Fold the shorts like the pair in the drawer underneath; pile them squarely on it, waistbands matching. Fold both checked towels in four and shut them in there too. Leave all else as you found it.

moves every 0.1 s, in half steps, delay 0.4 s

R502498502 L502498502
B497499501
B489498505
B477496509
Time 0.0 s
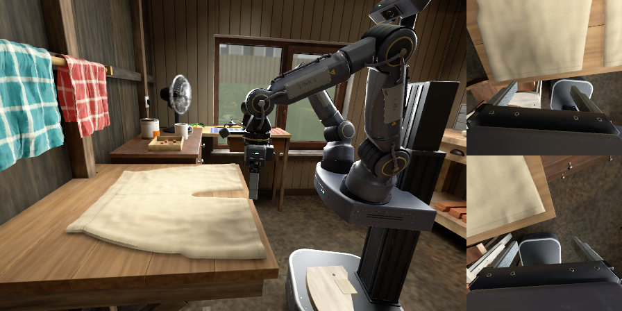C516 R520577505500600500513500599110e583479528 L515566392500600500513500599110e586474391

B466494514
B456492518
B447491521
B441489523
B435488526
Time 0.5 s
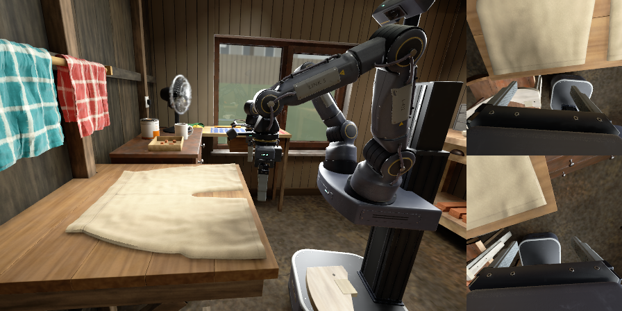C516 R527577503500600500511500599110e591478527 L525566389500600500511500599110e597474390

B434487527
B434487527
B436488526
B439489525
B444490523
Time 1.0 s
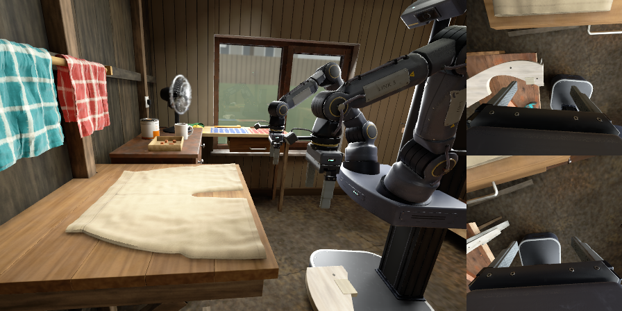C516 R557577495500600500502500600110e618478524 L565566381500600500502500600110e636474388

B453491519
B462493515
B472495512
R500500500 B482497508
hold
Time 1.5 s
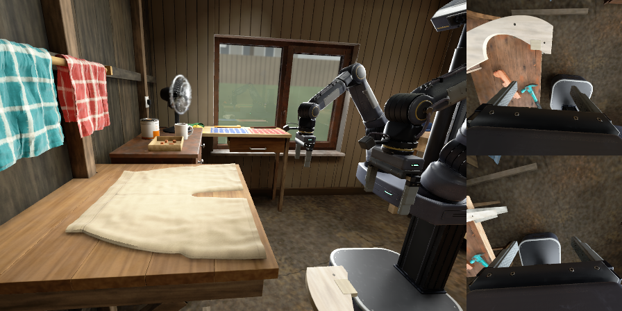C516 R588577489500600500493500600110e643479524 L606566377500600500493500600110e673474390

hold
hold
hold
hold
R502498502 L490504512503494503497
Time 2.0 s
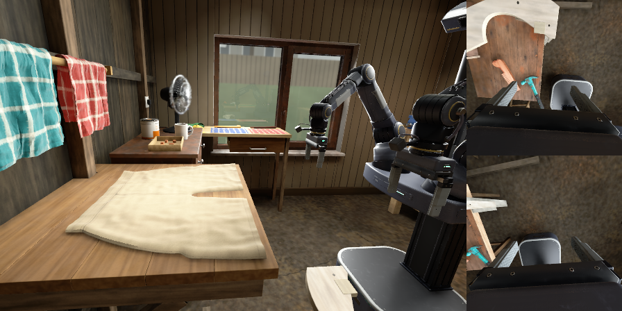C516 R593577488500600500491500600110e650479524 L614566377500600500491500600110e683474391

L477514526506486507493
L463520539509480512500
L454524545512476516490
L451526549514474515500
L450526552514472515496
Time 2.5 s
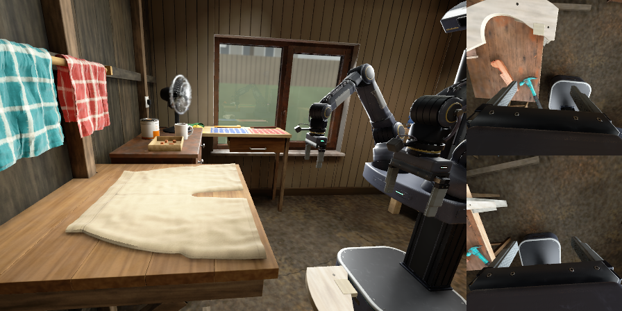C516 R593577488500600500491500600110e650479524 L611567379498600502486498599108e682474391

L449524550514472515500
L451524548514472515495
L449526548512472518500
L449526550512472518495
L451524548514472517500
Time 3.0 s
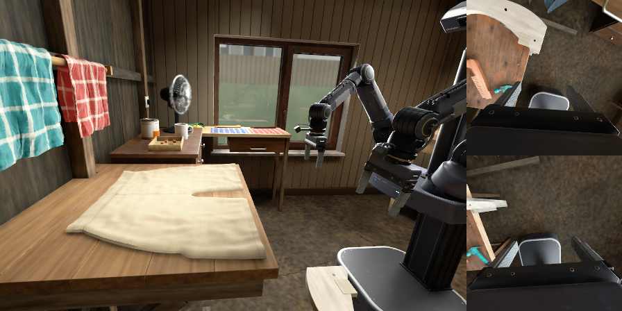C516 R593577488500600500491500600110e650479524 L598574392483598511464483592094e676477392

L451524548514472515495
L449524548514472515500
L449524548512474518496
L451524548512474518500
L453524545514472515495
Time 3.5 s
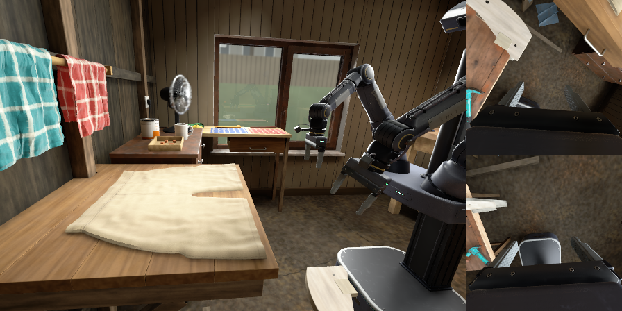C516 R593577488500600500491500600110e650479524 L583582405464592516444465575079e668480395

L451524546514472515500
L449524546512474518495
L451524546512472518500
L451524546514472515496
L451522546514472515500
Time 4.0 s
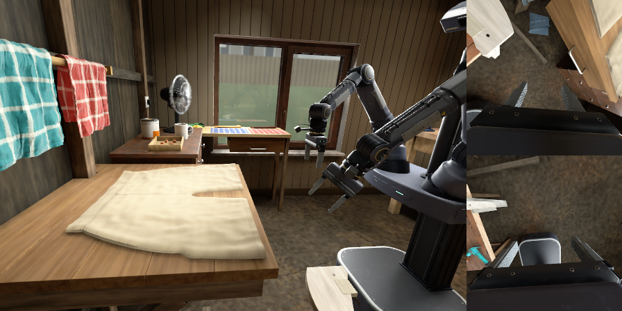C516 R593577488500600500491500600110e650479524 L569589417447583515434448555065e658485401

L450522544512472516495
L452524543512472518500
L451524546512472518495
L452522541512474516500
L452522543512474516495
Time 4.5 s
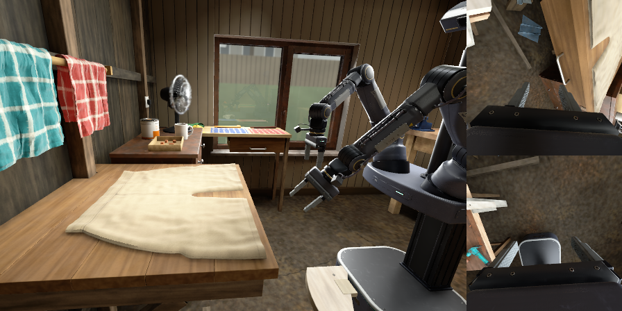C516 R593577488500600500491500600110e650479524 L555596429432573509432433530056e646492414

L452524543514472517500
L456522542514472515500
L464518532511478512500
L475512526506486509500
L488504511503492505500
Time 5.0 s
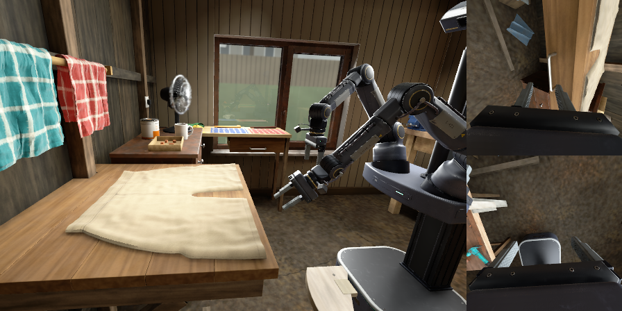C516 R593577488500600500491500600110e650479524 L543602440422563499437422507046e638504433

hold
hold
hold
hold
hold
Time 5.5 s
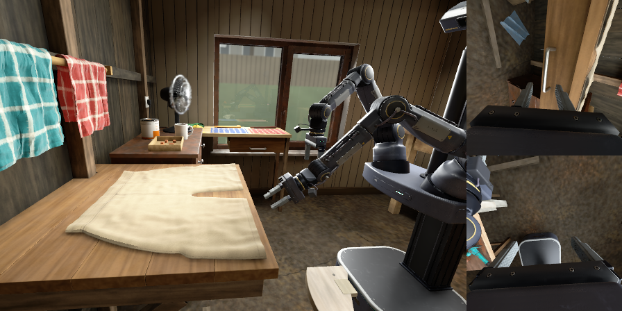C516 R593577488500600500491500600110e650479524 L537605445419558493443418495046e636511444

L504498499
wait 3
L489504498500500500497
L477514497500500500495
L462524496
L454528496
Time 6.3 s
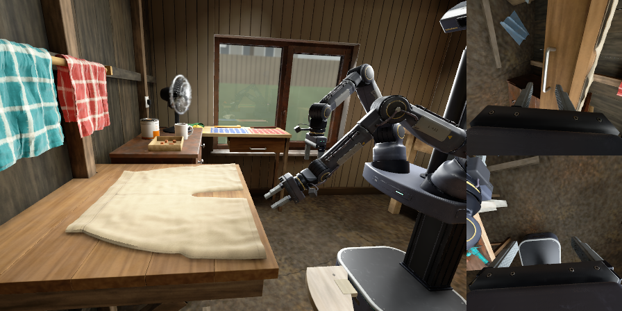C516 R593577488500600500491500600110e650479524 L537605445419558493443418495046e636511443

L450530495
L449530493500500502496
L449530493
L451528492
L460522496
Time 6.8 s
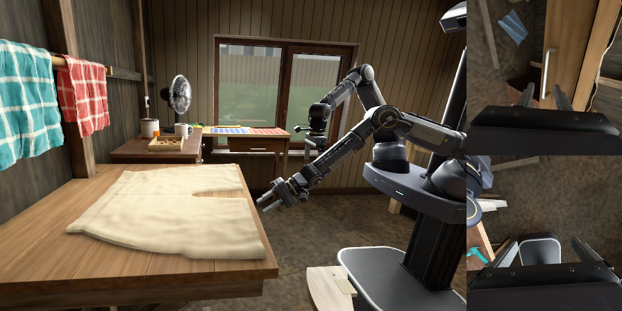C516 R593577488500600500491500600110e650479524 L526613444419558493442418495037e632523447

L476514503
L491504504
hold
L502498498
hold
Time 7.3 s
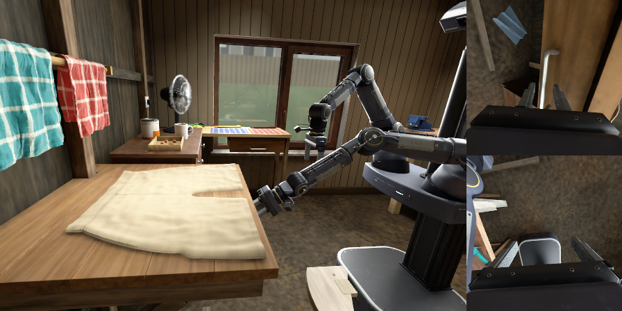C516 R593577488500600500491500600110e650479524 L516619442419558493443418495037e631545454

hold
hold
hold
L504496499
L503494497
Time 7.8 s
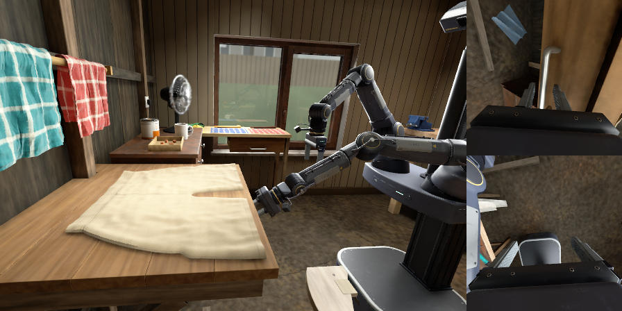C516 R593577488500600500491500600110e650479524 L515619443418557493443418495037e631547455

hold
L504498499500502500500
L504500499
hold
L504498499500500500463
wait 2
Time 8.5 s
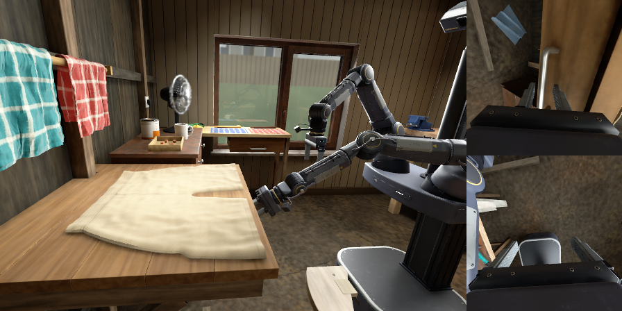C516 R593577488500600500491500600110e650479524 L515619443418557494443418495037e631545454

hold
hold
hold
hold
hold
hold
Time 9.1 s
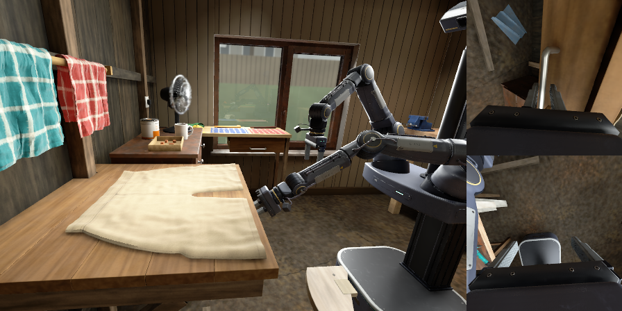C516 R593577488500600500491500600110e650479524 L516620443419558494442418495012e631545454

hold
L504492499
L512492499
L525492501
L539492502
L546492502
L548492502
L548492502
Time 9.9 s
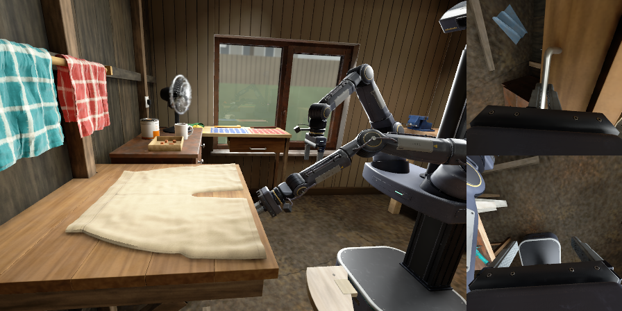C516 R593577489500600500491500600110e651478525 L518620443418557494443418495012e630541452

L548492502
L547492500
L547492500
L545492500
L545492500
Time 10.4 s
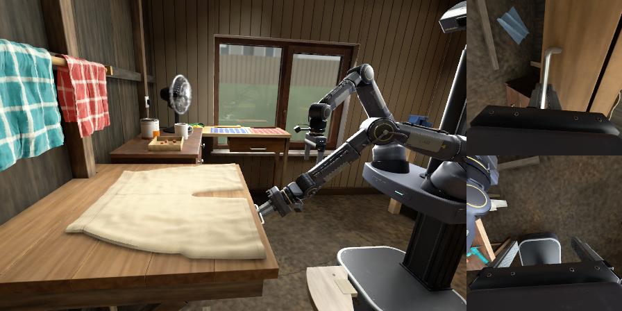C516 R593577488500600500491500600110e651478525 L529620444418557494443418495012e629528441

L547492500
L549492500
L547492500
L547492498
L547492498
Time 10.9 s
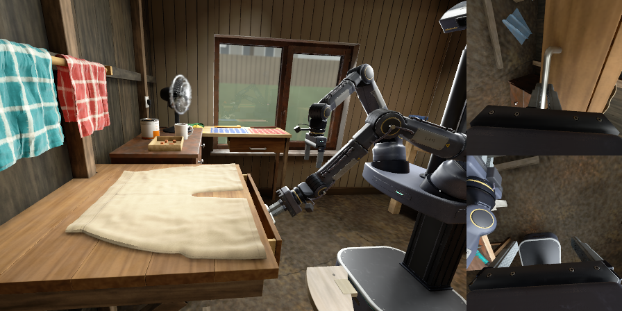C516 R593577488500600500491500600110e651478525 L540620445418557494443418495012e631521437

L547492498
L547492498
L547492498
L547492498
L547492498
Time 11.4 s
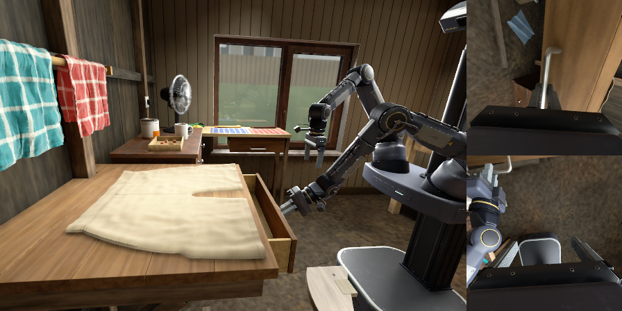C516 R593577489500600500491500600110e651478525 L550620446418557494443418495012e632517435

L547492498
L549492498
L549492498
L546492496
L546492496
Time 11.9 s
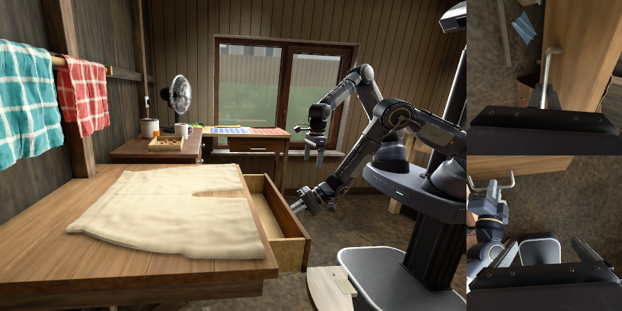C516 R593577488500600500491500600110e651478525 L561620447418557494443418495012e633513434

L546492496
L544492496
L536492494
L523492493
hold
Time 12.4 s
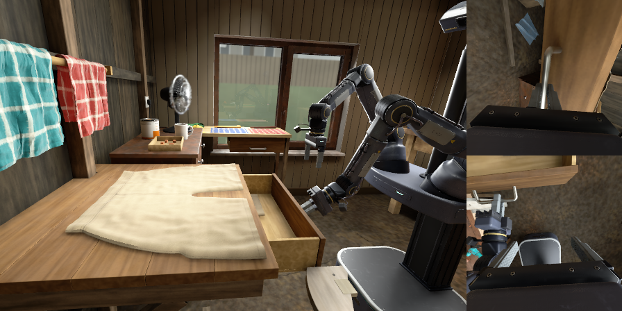C516 R593577489500600500491500600110e651478525 L571620448418557495443418495012e634511434

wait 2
L511492494
L515492493
L519492494
L519492494
L519492494
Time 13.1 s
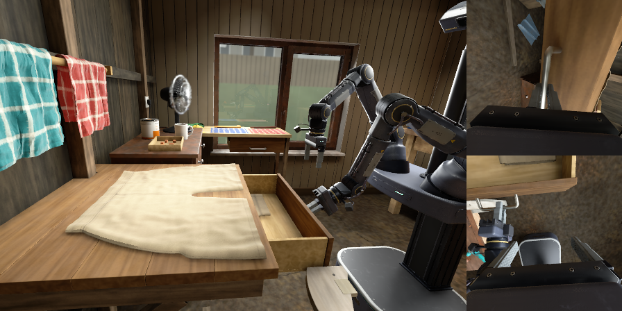C516 R593577489500600500491500600110e651478525 L574620448418557495443418495012e634510434

L519492494
L521492493
L521492493
L519492494
L519492494
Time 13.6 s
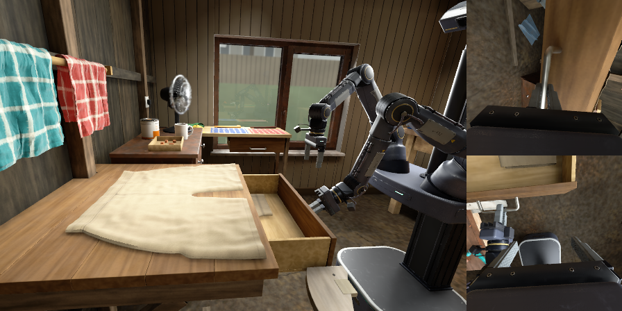C516 R593577489500600500491500600110e651478524 L577620448418557495443418495012e635510434

L519492494
L521492493
L519492494
L519492494
L519492494
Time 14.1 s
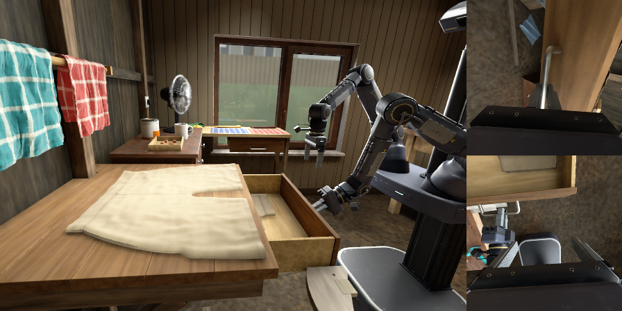C516 R593577489500600500491500600110e651478524 L580620449418557495443418495012e635510434

L521492495
L521492495
L520492496
L519492494
L520492496
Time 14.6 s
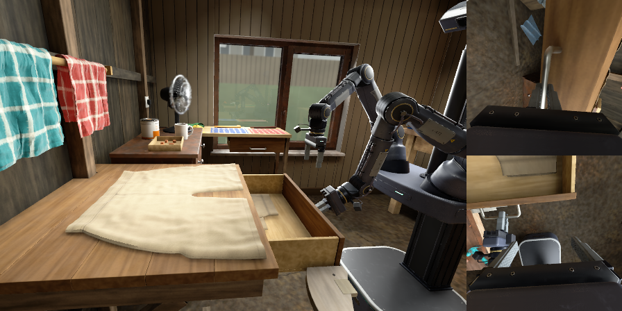C516 R593577488500600500491500600110e651478524 L584620449418557495443418495012e635509435

L520492496
L520492496
L521492495
L521492495
L520492496
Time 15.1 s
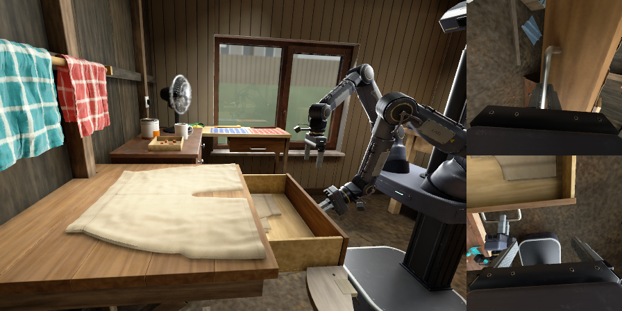C516 R593577488500600500491500600110e651478524 L587620449418557495443418495012e635509435

L520492496
L521492495
L521492495
L520492496
L520492496
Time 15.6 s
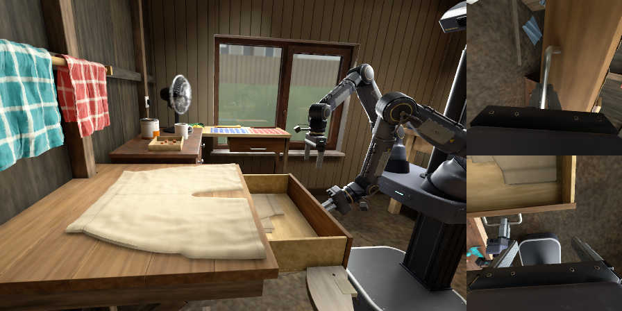C516 R593577488500600500491500600110e651478524 L590620449418557495443418495012e635509435

L520492496
L520492496
L521492495
L521492495
L520492496e505496513
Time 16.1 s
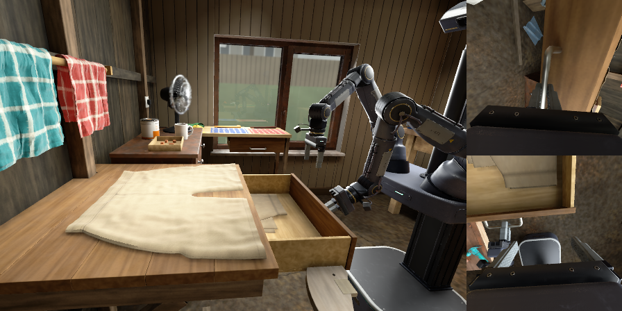C516 R593577488500600500491500600110e651478524 L593620450418557495443418495012e635510436

L520492496e505496513
L522492497e504496507
L522492497
L520492498
L520492498
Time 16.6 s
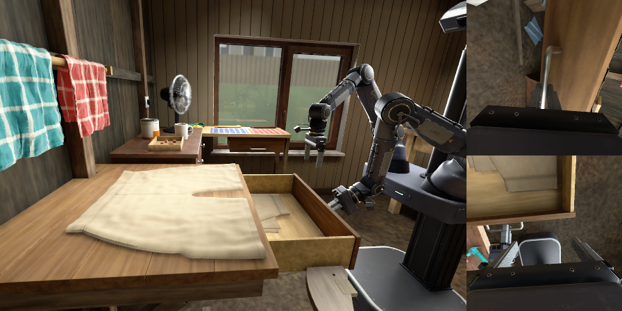C516 R593577488500600500491500600110e651478524 L596620450418557494443418495012e635510438

L522492497
L522492497
L520492498
L520492498
L520492498
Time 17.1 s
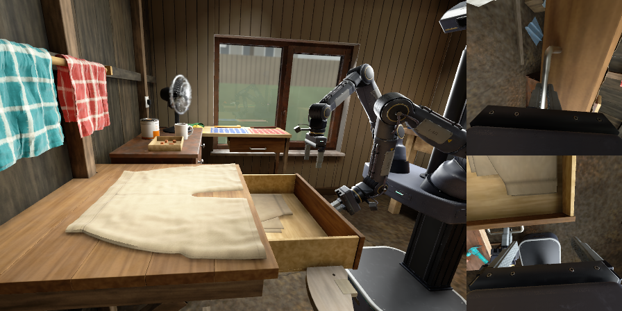C516 R593577488500600500491500600110e651479524 L599620450418557494443418495012e635510439

L522492497
L520492498
L520492498
L520492498
L522492497
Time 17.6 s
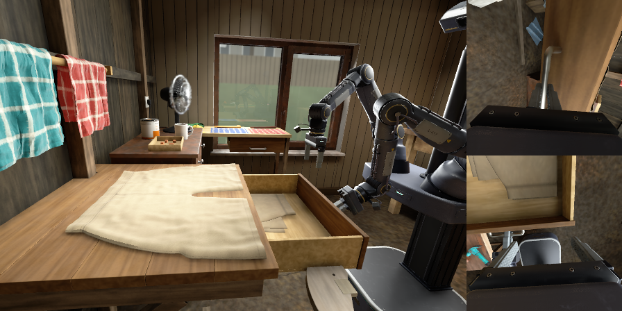C516 R593577488500600500491500600110e651479524 L602620451418557494443418495012e635510440

L522492497
L520492498
L520492498
L520492498
L522492499
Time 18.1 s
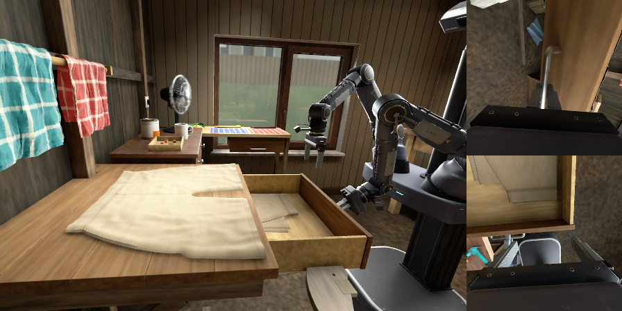C516 R593577488500600500491500600110e651479524 L605619451418557494443418495012e635511441

L522492499
L522492499
L520492498
L522492499
L526492498
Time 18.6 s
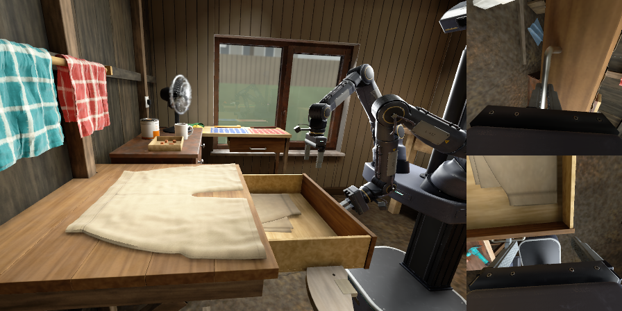C516 R593577488500600500491500600110e651479524 L609619451418557494443418495012e635512442

L502496500500500500500
L502496498
hold
hold
hold
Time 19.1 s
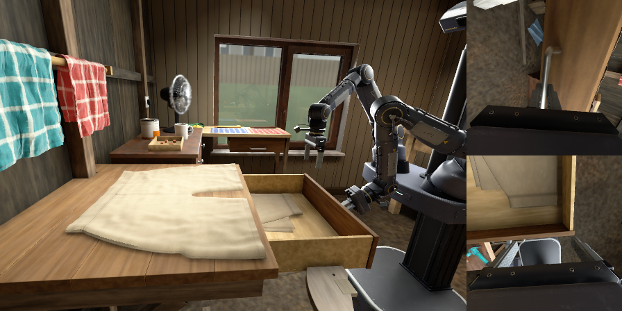C516 R593577488500600500491500600110e651478525 L609619451418557494443418495012e635512442

hold
R479494498501500504500 L503494497498500498500
R454488498499500506500
R432482498498500511500
R416480498499500515500
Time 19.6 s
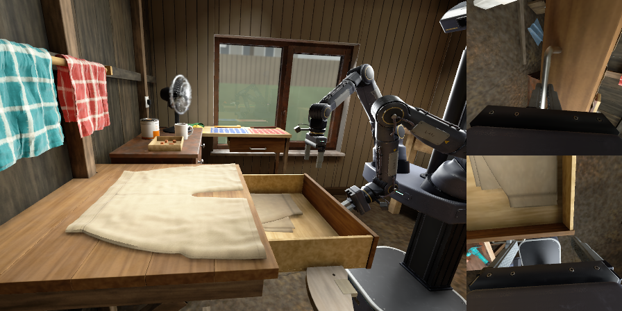C516 R593577488500600500491500600110e650479524 L609619451418557494443418495012e635512442

R407478498499502515500
R405478496499502515500
R405476496499500515500
R407476496499500515500
R428482497499500513500
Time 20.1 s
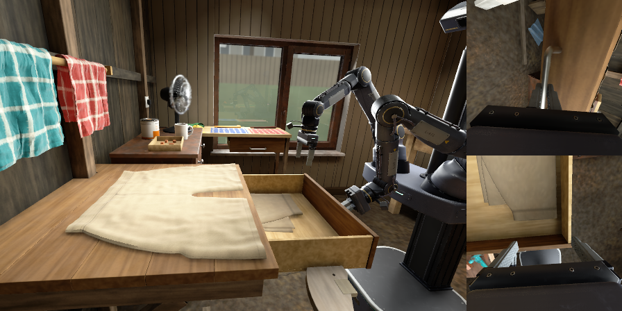C516 R574573488491600499492500600110e644484522 L609619451418558494443418495012e635512442

R451486498498500511500
R475492499
hold
hold
hold
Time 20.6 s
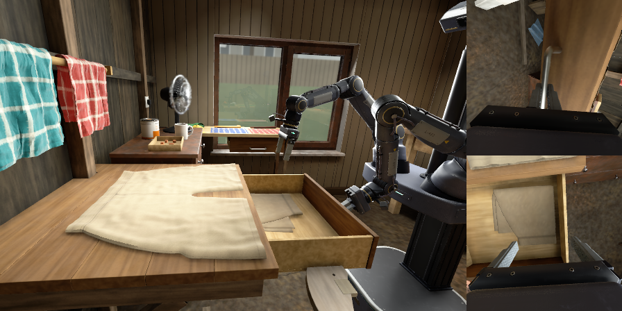C516 R554569487481598498492500600110e636494518 L609619451419558494443418495012e635512442

hold
hold
R504496499
hold
R504496499
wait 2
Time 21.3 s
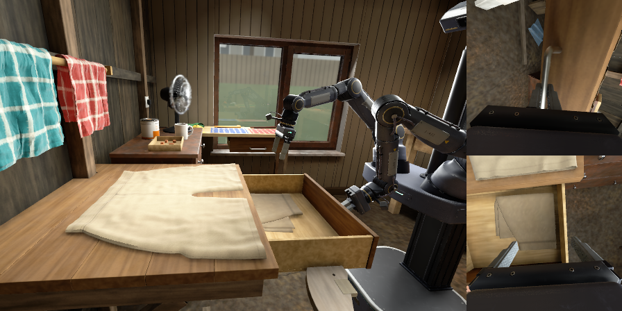C516 R552568487480598498492500600110e635494517 L609619451419558494443418495012e635512442

L495492497
L483492496
L464492494
L445492492
L436492489
L432492490
L434492490
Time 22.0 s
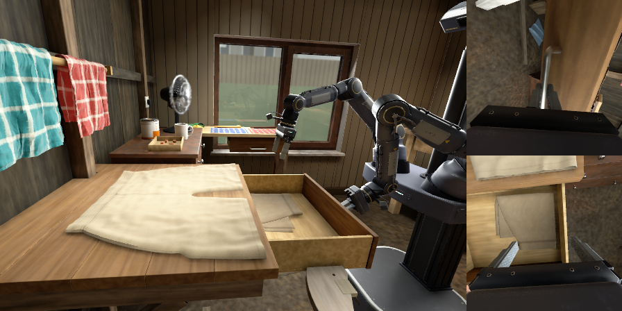C516 R552568487479598498492500600110e636494517 L608620451419558494442419495012e635511440

L434492490
L434492490
L432492490
L432492490
L434492490
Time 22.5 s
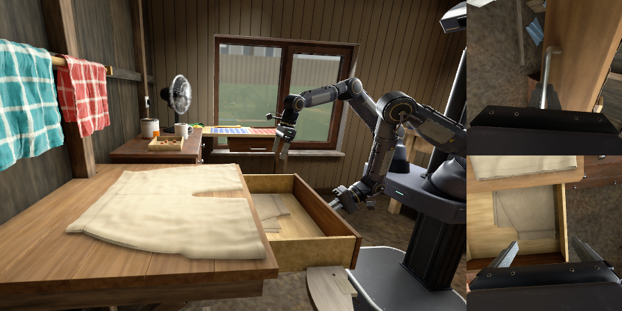C516 R552568487480598498492500600110e635494517 L592620450419559494441419495012e635509435

L434492490
L432492490
L432492490
L434492490
L432492490
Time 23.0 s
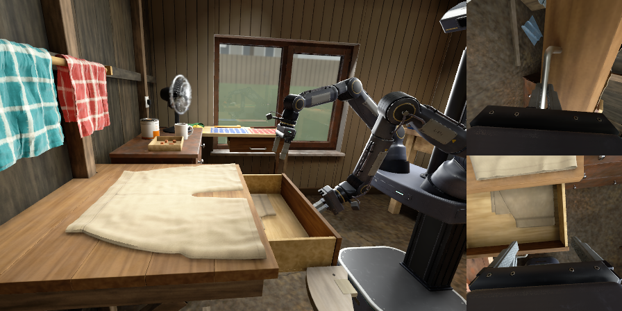C516 R552568487480598498492500600110e635494517 L578620448419559494441419495012e635510433

L432492490
L434492490
L434492490
L434492490
L432492488
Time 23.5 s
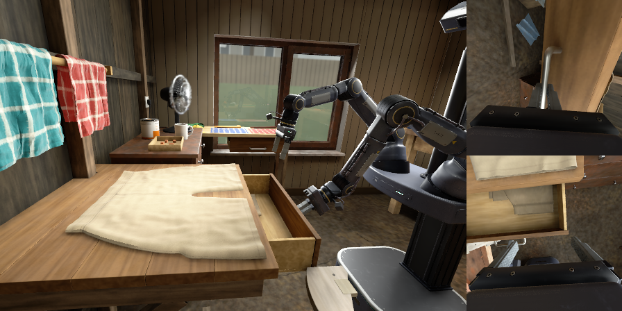C516 R552568487480598498492500600110e635494517 L562620447420559494441419495012e633513432

L434492488
L434492488
L434492488
L434492488
L436494487
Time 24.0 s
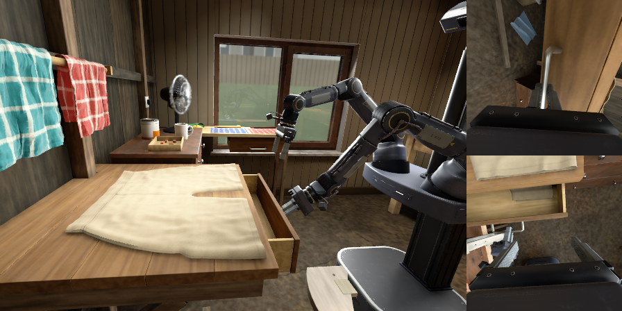C516 R552568487479598498492500600110e635494517 L546620446420559494441419495012e631519433

L434494488
L440494488
L455494489
L467494491498500502500
L471494490
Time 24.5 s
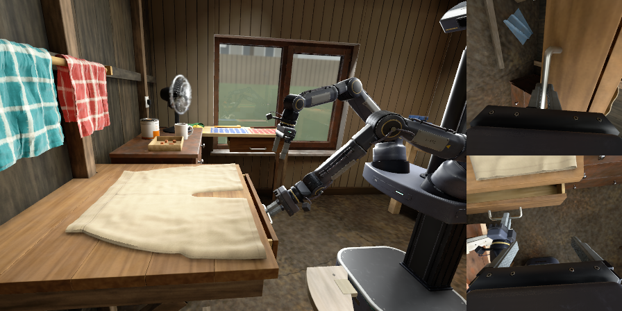C516 R552568487479598498492500600110e636494517 L531620444419559494441419495012e629527439

L476494491
L477494491
L482494492
L484494491
L486494491
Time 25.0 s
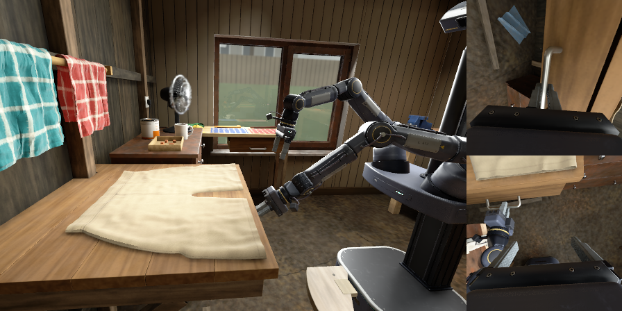C516 R552568487480598498492500600110e636494517 L521620443420559495441419494012e630536447

L488494492
hold
hold
L498494492
hold
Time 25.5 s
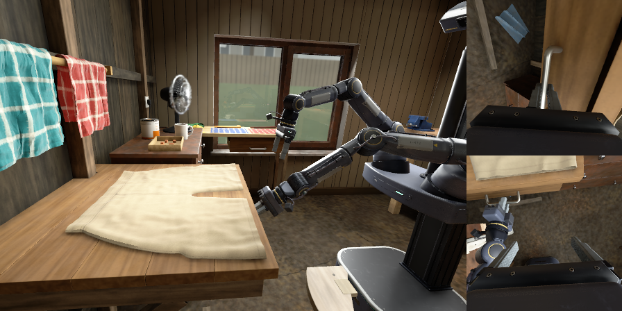C516 R552568487480598498492500600110e636494517 L517620443420559495441419494012e631545455

hold
hold
L504498499500500500500
hold
hold
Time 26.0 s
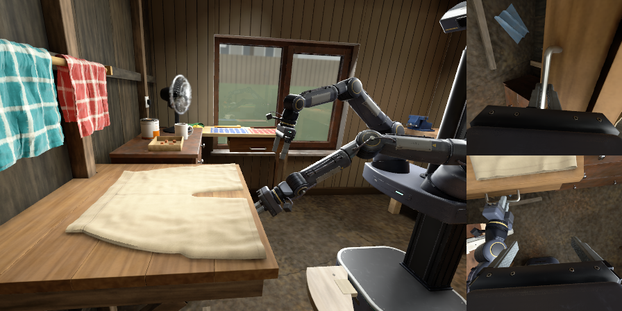C516 R552568487480598498492500600110e636494517 L517620443419559495441419494012e632546456

hold
L504498499500500500524
hold
hold
hold
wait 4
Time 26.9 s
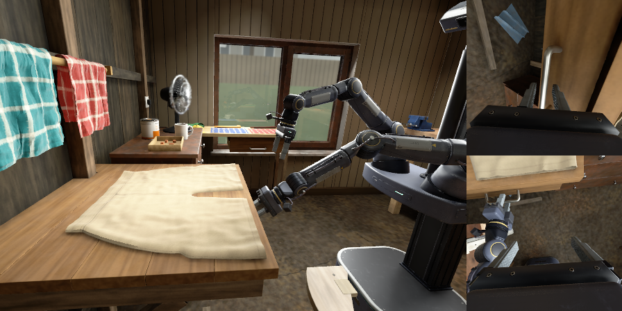C516 R552568487480598498492500600110e636494517 L517619443419559495441419494036e632546456

hold
hold
L503498497498500502500
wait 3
R502498510 L513486495498498502500
R504498520 L525480491498498500500
R504498526 L534472495500498500504
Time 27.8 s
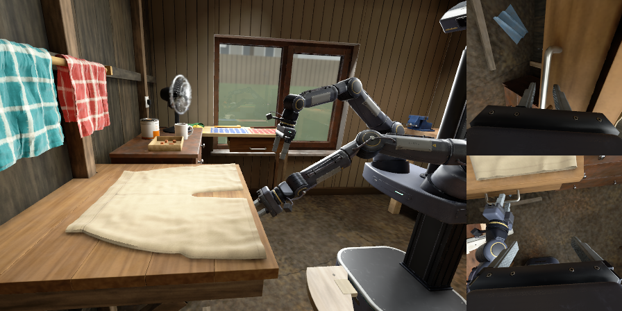C516 R552568487480598498492500600110e636494517 L517620443419558494442419495036e632545455

R503498534 L547466500500500500500
R503498542500500500496 L557454508500502502506
R505498552500498502500 L570456513497508497500
R508500556500492502493 L579464516495514487500
R508500558498488502500 L585472516492518481500
